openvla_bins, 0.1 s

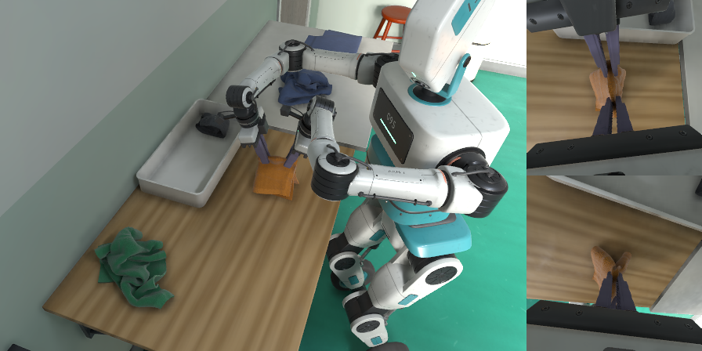R 8 -57 1319, 28 62 73, 21 -78 59, 10. L 81 -44 1308, -29 52 80, 21 -79 58, 9. Base. Camera 1788, 3 -71 -70

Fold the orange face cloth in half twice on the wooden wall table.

137 118 130 137 127 123 11 138 118 131 138 126 124 11 128 128 128
